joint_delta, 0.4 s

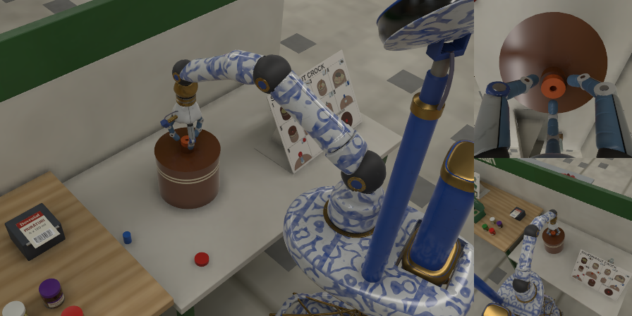R joints -5 48 -11 72 10 60 31, 631 -12 221, 0 1 -100, 78 -63 -1, 52, tips 0 -34 146, 29 18 146, -29 17 146. Torso joints 583. Base. Camera -183 1014 1381, 38 -62 -69, -84 -54 2

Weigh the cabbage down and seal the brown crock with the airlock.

R492449491542495472508504t500498501i502500500m498501501 B500500500
